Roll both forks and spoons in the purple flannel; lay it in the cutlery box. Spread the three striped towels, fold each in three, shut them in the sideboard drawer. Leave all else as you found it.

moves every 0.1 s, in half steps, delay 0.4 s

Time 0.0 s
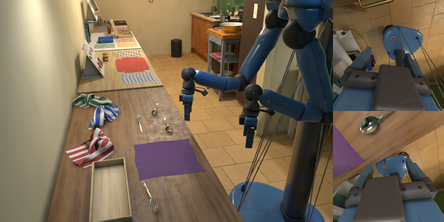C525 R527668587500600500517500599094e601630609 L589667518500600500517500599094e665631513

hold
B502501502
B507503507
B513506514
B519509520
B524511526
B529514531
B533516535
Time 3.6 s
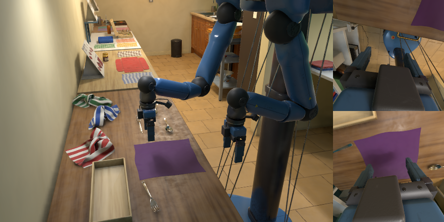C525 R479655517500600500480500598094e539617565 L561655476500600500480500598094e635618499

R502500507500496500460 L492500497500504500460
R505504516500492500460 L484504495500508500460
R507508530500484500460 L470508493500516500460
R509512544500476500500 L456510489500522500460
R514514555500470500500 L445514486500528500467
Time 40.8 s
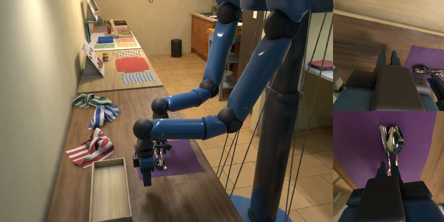C525 R491680518500600500402500478016e551623572 L478676461500600500481500598023e557619478

R480496523500534500500 L494498508
R475498526500534500500 L496500509
R471498528500534500500 L496500509
R468498529500536500500 L493500512
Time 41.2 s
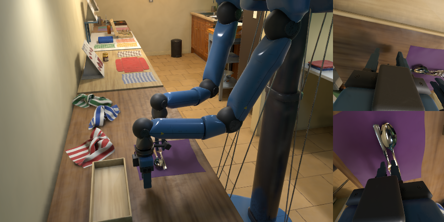C525 R490676521500600500400500496016e551623572 L478676462500600500481500598050e556619478

R466498532500536500500 L491500518
R466498532500534500500 L491500526
R466498529502534501500 L489500532
R465498526502534501500 L486502535
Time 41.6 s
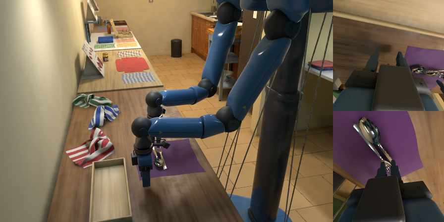C525 R483676527500600499404500527016e548623574 L476676465500600500481500598050e555618479

R466498525500534500500 L486502539
R470498520500534500500 L487504540
R472500514500534500500 L487504540
R474500508500536500500 L486502539
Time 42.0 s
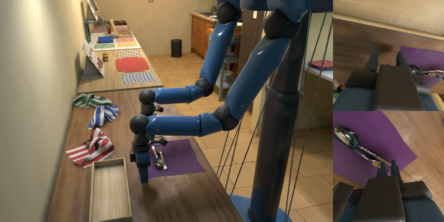C525 R476676533500600500413500548016e545622575 L474676471500600500481500598050e554618480

R478504506500536500500 L488502536
R478506506500534500500 L490506533
R478510506500534500500 L492506527
R478514503500534500500 L495506524
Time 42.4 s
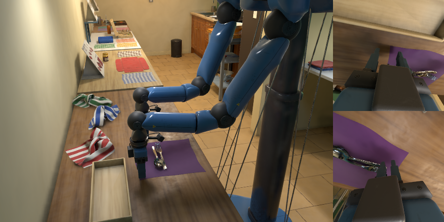C525 R469676537500600500429500570016e541620575 L471677480500600500481500598050e551617483

R479514502500534500500 L496508519
R479516502500534500500 L498512516
R480516500502532501500 L498514513
R484514498500526503500 L497512510
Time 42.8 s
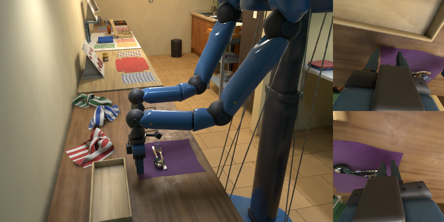C525 R464678539500600500453500588016e536618573 L469679487500600500481500598050e549615486

R491508498499518502500 L500508507
R494504501500510500500 L500504503
R497502500500504500500
hold
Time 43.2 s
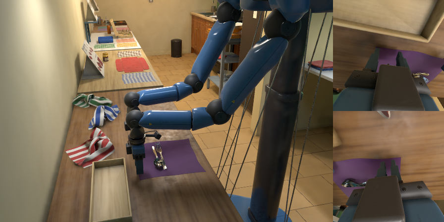C525 R460681539500600501474499596016e532616572 L468681490500600500481500598050e548615487

hold
R500500500500500500533 L502502501
R500502500
R500506500 L500506500
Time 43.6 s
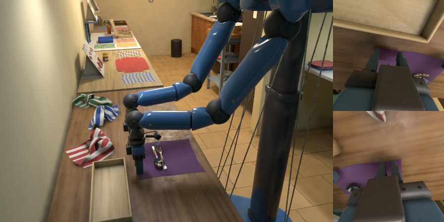C525 R459682539500600500480500598016e531615572 L468682490500600500481500598050e547615488

R502508501 L498508499
R502510501 L500510500
R503510500 L500510500
R503510500 L501510498
R502510501 L500508497
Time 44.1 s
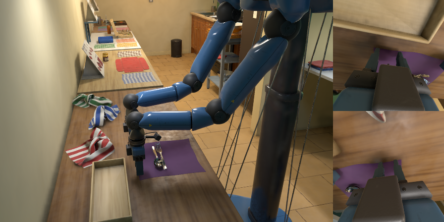C525 R459684539500600500480500598044e531615572 L468684490500600500481500598050e547615488

R502510501 L500508500
R500508500 L500508500
R500506500 L500506500
R500504500 L500504500
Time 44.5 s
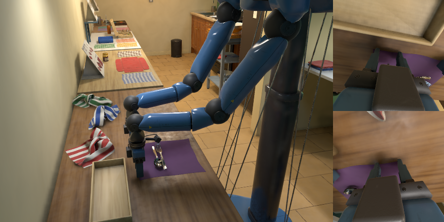C525 R459686539500600500480500598049e531615572 L468686490500600500481500598050e547614488

hold
hold
R501504498500500500496 L499504502500500500496
R501504496 L498504503
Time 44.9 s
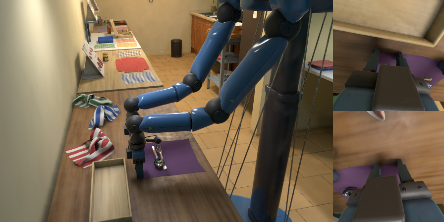C525 R459687539500600500480500598049e530615572 L468687490500600500481500598050e546614488

R502504494 L498504506
R502504491 L498504509
R503504490 L500504510500500500496
R503504490500500500496 L499504512
R503504490 L497504510500500500496
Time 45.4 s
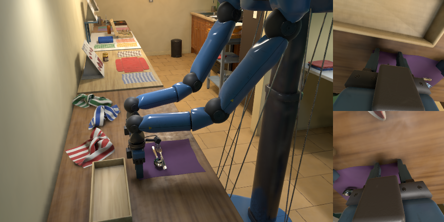C525 R459687538500600500480500598049e530615572 L468687491500600500481500598048e546614488

R503504490500500500496 L498504509
R502504491 L500504507500500500496
R502502494500500500496 L501504506
L500504503501500498496
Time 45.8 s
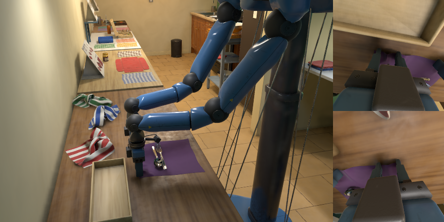C525 R460687536500600500481500598041e530615571 L467687493500600500481500598038e546614489

R500504500500500500496
L502504501500500500496
R500502500500500500496
L500504500500500500496
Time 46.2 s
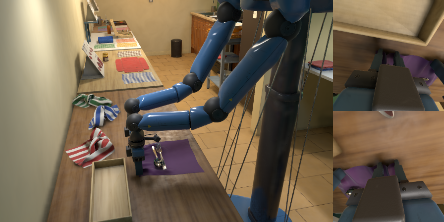C525 R460687535500600500481500598033e530614570 L467687494500600500481500598030e545613489

R500504500500500500496
L503504500500500500496
R500502500500500500496
L501504498500500500496
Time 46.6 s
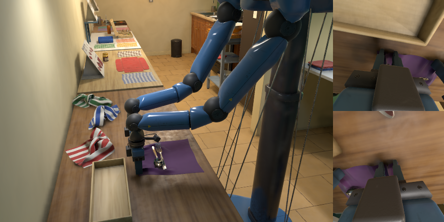C525 R460687535500600500480500598025e530614570 L467687494500600500481500598022e545613489

R500504500500500500496
L502504501500500500496
R500502500501500498496
L501504498501500498497
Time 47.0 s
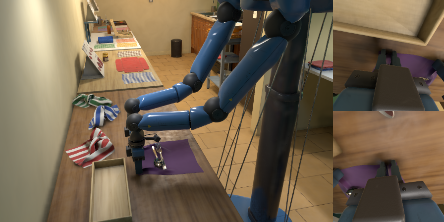C525 R460687535499600500480500598018e530614570 L467687494500600500481500598014e546613489

R500504500500500500497
L502504501498498499497
R499502502500500500497
L502504501500500500500
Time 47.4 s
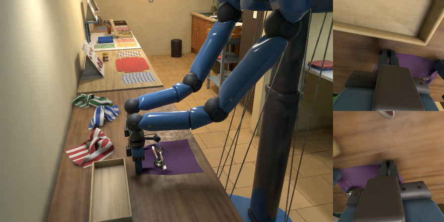C525 R460687535500600500480500598010e530614570 L467687494499600500481500598006e546613489

hold
hold
R502500501499500502500 L503500500500500500505
R502494501499500504505 L503496500500500503500
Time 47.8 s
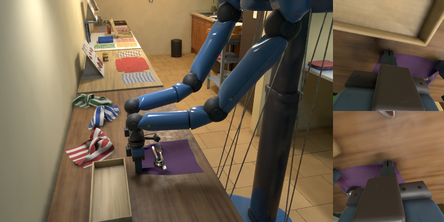C525 R460687535500600500480500598002e530614570 L467687494500600500480500598002e545613489

R503486502498500506500 L506488499498500506500
R508478503498500509500 L508478499498500509500
R512474504497500510500 L513472500497500510500
R515472504499500512500 L516472502496500512500
R515472504499500514500 L516474502496500515500
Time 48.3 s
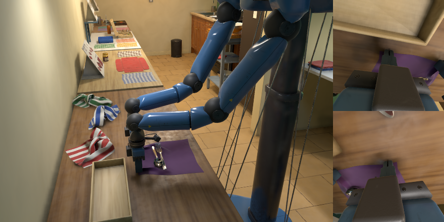C525 R460686535498600500480500598002e533616571 L467687494498600500480500598002e548615489

R516472505497500518500 L515474504497500518500
R516474505496500519500 L518472503496500519500
R519474504496500519500 L520472503496500519500
R522478504494500521500 L522478504496500519500
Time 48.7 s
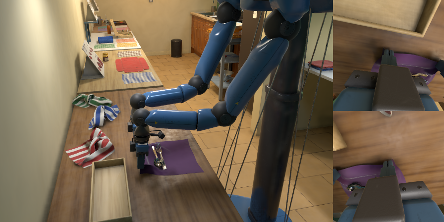C525 R463680536489599498480500598002e541620575 L470681494489599498480500598002e558620489

R524484505496500522500 L522484504494500521500
R521490506496500522500 L522490504496500522500
R521496506496500522500 L522496504495500524500
R524498505495500524500 L522498504495500524500
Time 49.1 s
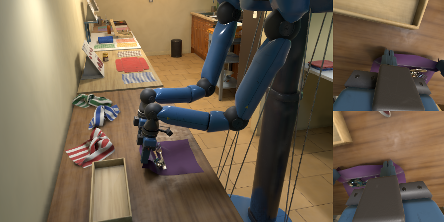C525 R466675536477597495480500598002e549624578 L474675495477597495480500598002e567624489

R524498505496500525500 L524498505495500524500
R524496505496500525500 L525498506495500524500
R525496506494500525500 L525498504495500524500
R524500505494500525500 L525500504494500525500
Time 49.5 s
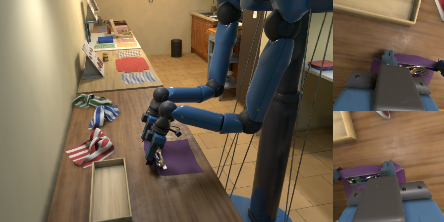C525 R471673537461592492480500598002e562627584 L479673496460592492480500598002e580627488

R524502505495500524500 L524502505494500525500
R524506505495500524500 L522508504495500524500
R522512504495500524500 L522512504495500524500
R519516504496500522500 L520514503496502522500
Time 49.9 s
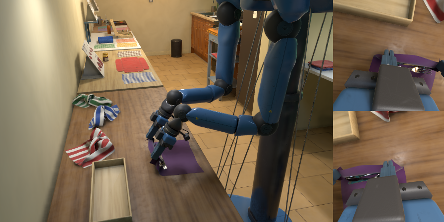C525 R477672539444582489480500598002e574628592 L484672497445582489480500598002e594628486

R516516505497500518500 L518514503497502518500
R510512503498500513500 L513512502498500513500
R507506500498500509500 L506508502498500509500
R504502501
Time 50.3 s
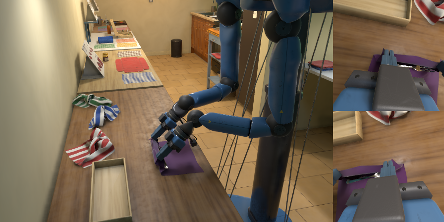C525 R482674540428568486481500598002e584627602 L490674498429568485480500598002e608627482

hold
hold
R500500500
hold
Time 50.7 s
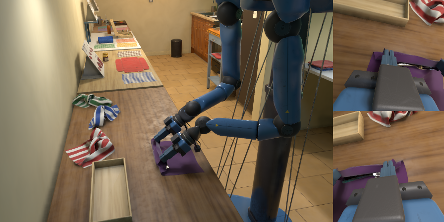C525 R485676540422561485480500598002e586626605 L492676499423562485481500598002e611626480

hold
R502500501 L503500500499500502500
R503500502500500503500 L504500501499500504500
R506500502498500506500 L507500500498500506500
R510500503498500509500 L510500500497500508500
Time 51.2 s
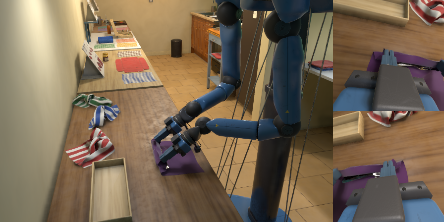C525 R485676540423561485480500598002e586626604 L492676499423562485481500598002e611626480

R512500504498500509500 L510500500498500509500
R510502503498500509500 L510500500498498509500
R510500503497502510500 L509502502498498509500
R509500504498502509500 L509502502498500509500
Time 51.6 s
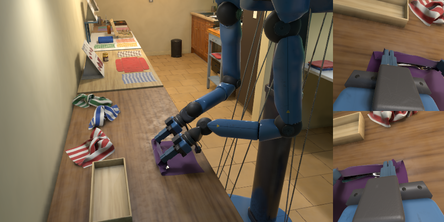C525 R485676540421560484480500598002e587626605 L492676499421559485481500598002e612626480

R508502503500500507500 L507500500497500508500
R506500502 L506500499
R502500501500500503500 L503500500499500502500
R500500500
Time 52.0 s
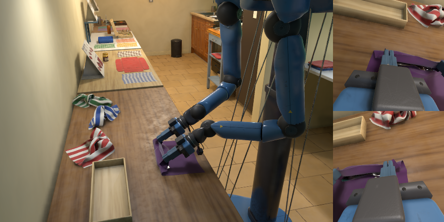C525 R488676541417553484481500598002e588625608 L495676499417553483480500598002e614626478

R500498500500500500500 L501500498500500500500
hold
hold
R500500503500500500528
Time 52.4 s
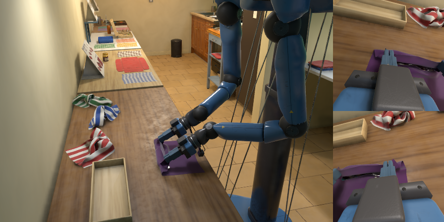C525 R489677541415550483481500598002e588625610 L496677499415550483481500598002e615625477

hold
R500500500
hold
hold
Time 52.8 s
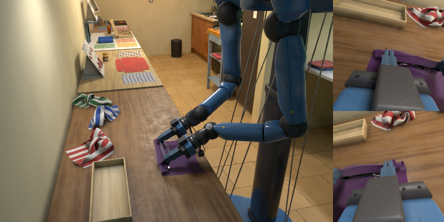C525 R489677541415550483480500598002e588625610 L496677499415550483481500598002e616625477

hold
hold
hold
L500498500500500500528
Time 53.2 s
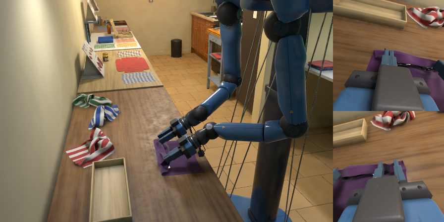C525 R489677541415550483481500598030e588625610 L496677499415550483480500598002e616625477

hold
L500500500
hold
hold
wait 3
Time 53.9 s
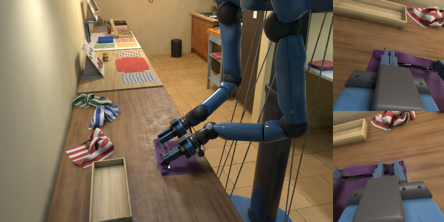C525 R489677541415550483481500598030e588625610 L496677499415550483480500598012e616625477

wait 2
R505498504500500497515 L506498499501500498515
R511494506502500494500 L513494500502500494500
R518490509504500488500 L524490498502500487500
R526488512503500482500 L534488498503500482500
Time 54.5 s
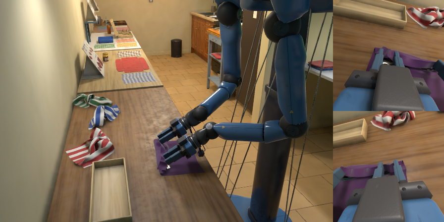C525 R489677541415550483481500598030e588625610 L496677499415550483480500598030e615625477

R529490512504500478500 L539490502504500478500
R531492508505500476500 L538492506505500476500
R531494508506500475500 L535494506506500475500
R531496506505500474500 L532496507505500474500
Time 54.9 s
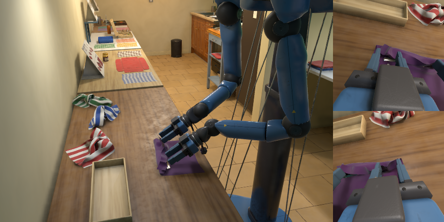C525 R493675543420558484480500598045e590624612 L501675499420558484480500598045e619624475

R531498506505502474500 L530498507505500474500
R530498507506500475500 L528498506505500474500
R526498505505500476500 L525498506505500476500
R522500504504500478500 L521498506504500478500
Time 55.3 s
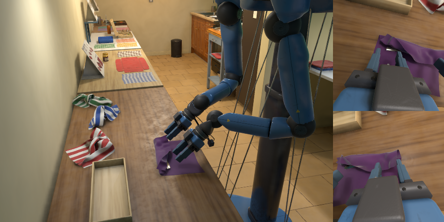C525 R499673545431571486480500598045e591624613 L508673500431571486481500598045e621624474

R515500504503500482500 L515500504502500484500
R509500502503500490500 L507502500503500490500
L503502500
hold
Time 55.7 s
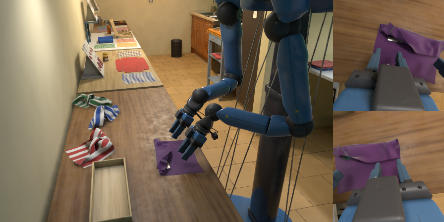C525 R505673546445583489481500598045e591624612 L514673501445583489481500598045e620624475

hold
R500500500501498498530 L497498500498502499496
R497498500504492498500 L494496501498508496500
R494498501507486498500 L487496500496514492500
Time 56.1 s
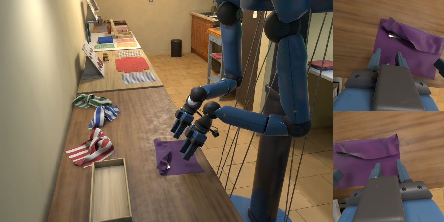C525 R507673546451587490480500598045e590625610 L516673501451587491481500598045e619624477

R492496501509480494500 L483494500493520490500
R489496502513474492500 L479492502491526486496
R487496500515470494500 L477494500491530486496
R487496500515468494500 L474494501491530486496
R487496500514470491500 L474494501490530483496
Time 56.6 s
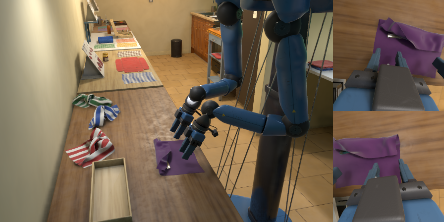C525 R506673546453587490475497597063e590625609 L514673502453588492487502599043e617625478

R489496502514470491500 L476494499490530483496
R487496500515468494500 L474496498489530484496
R487498500515470494500 L474498498491530486496
R486498502516470492500 L473498500492530487496
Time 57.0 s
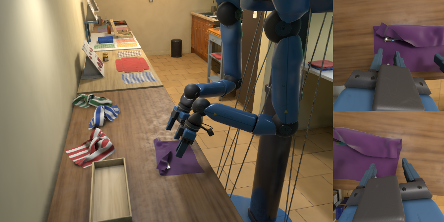C525 R503672546461591490451489586075e587626603 L509671502463593495512510599033e605628483

R486498502516470492500 L473498500494532488496
R487498500513470492500 L473500500496534489496
R486498499512468491500 L471502498496534489496
R486500499509468492500 L470502497496532489496
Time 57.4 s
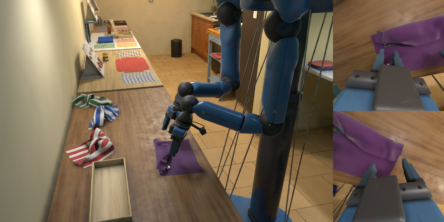C525 R501671546468594491433484573075e583627599 L503671502472596496534514593027e597628486

R487500498507466490500 L470502497497532490496
R486500499507466490500 L471502498496534492496
R487498498506468489500 L471502498496534492496
R487498500506468489500 L471504498497534490497
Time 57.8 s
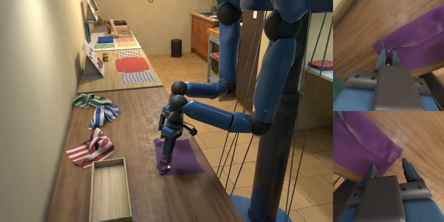C525 R498671547476597495417482552075e577628594 L497671501480598498558514580019e586628488

R486498499506468492500 L472504497497534490497
R486500499506468492500 L472504497497534490500
R486500499507466490500 L474508498497532490497
R484500498507468490500 L477512498497532490500
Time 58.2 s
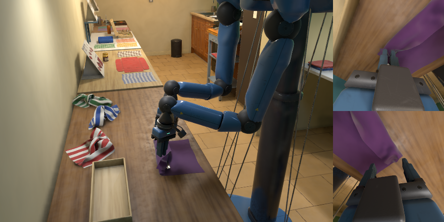C525 R495671546485599494405487528075e571628590 L490671501486599499577511562011e576626489

R486500499506472492500 L481520498499530492500
R488498499505474494500 L483526500499524494500
R491498498504482495500 L488524499500516497500
R496500499502490497500 L496514499501510498500
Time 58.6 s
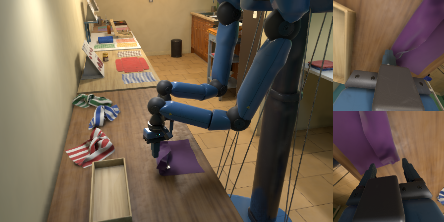C525 R491671546495600497400495499075e562627586 L484673500495600500593505537000e564623490

hold
L499500502500502500500
R502498501500500500500
hold
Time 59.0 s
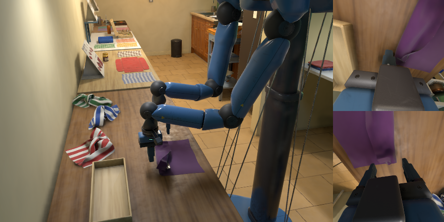C525 R489671546499600499402499483075e558627584 L480678500499600500598501522000e560621491

hold
R500500500 L503500500
L507500500
L516502502
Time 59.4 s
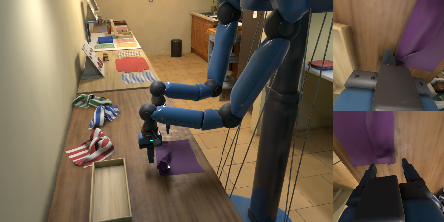C525 R489671546500600500402500481075e558626583 L480679500500600500598500519000e560621491

L524504505
L530502507
L531500506
L534500505
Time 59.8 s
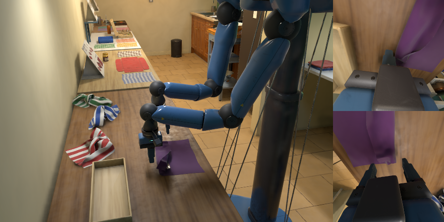C525 R488671546500600500402500481075e558626583 L481679500500600500598500519000e560621491

L532500507
L532500507
L532502504
L532504504
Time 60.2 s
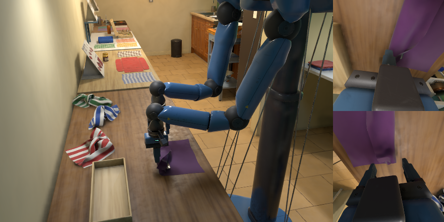C525 R489671546500600500402500481075e558626583 L488679502500600500598500519000e566623490

L532506507
L531508506
L532510504
L532506504
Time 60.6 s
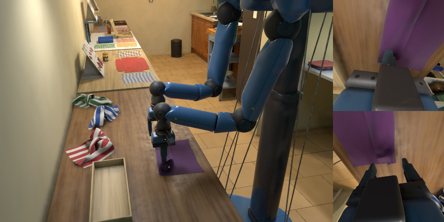C525 R489671546500600500402500481075e558626583 L495680503500600500598500519000e573625490

L532502504
L530500503
L530498500
L525490496
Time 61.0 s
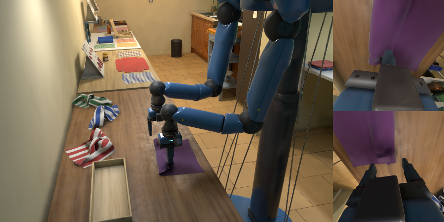C525 R489671546500600500402500481075e558626583 L502682504500600500598500519000e580627489

L521480496
L516474495
L513476492
L508480493
